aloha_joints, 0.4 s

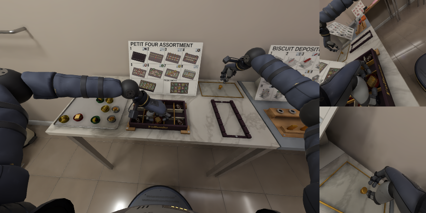R joints 84 42 -78 54 72 -57 16, 741 -377 76, 1 0 -100, 100 -3 1, 14, tips 15 32 124, 24 62 125, 7 61 125, -10 40 66, -21 39 59. L joints 97 37 -109 110 101 -38 -17, 449 23 27, 0 0 -100, -11 99 0, 26, tips 16 -19 107, 17 -75 108, 6 -45 64, -10 -42 57, -22 -41 52. Torso joints 631. Base. Head 2 48. Camera 129 3 490, 67 3 -74, 4 -100 0
[1.694, 0.642, -1.909, 1.925, 1.766, -0.660, -0.305, 0.28, 0.016, -0.019, 0.107, 0.017, -0.075, 0.108, 0.006, -0.045, 0.064, -0.010, -0.042, 0.057, -0.022, -0.041, 0.052, 1.459, 0.732, -1.363, 0.945, 1.260, -0.996, 0.274, 0.15, 0.015, 0.032, 0.124, 0.024, 0.062, 0.125, 0.007, 0.061, 0.125, -0.010, 0.040, 0.066, -0.021, 0.039, 0.059, 0.631, 0.000, 0.000, 0.000, 0.039, 0.837]

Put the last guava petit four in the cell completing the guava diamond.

[1.707, 0.649, -1.897, 1.931, 1.781, -0.677, -0.306, 0.30, 0.016, -0.018, 0.107, 0.016, -0.078, 0.107, 0.006, -0.044, 0.069, -0.010, -0.042, 0.059, -0.022, -0.041, 0.055, 1.459, 0.733, -1.363, 0.947, 1.260, -0.996, 0.275, 0.15, 0.015, 0.032, 0.124, 0.024, 0.062, 0.126, 0.007, 0.061, 0.125, -0.010, 0.040, 0.066, -0.021, 0.039, 0.059, 0.631, 0.000, 0.000, 0.000, 0.039, 0.837]
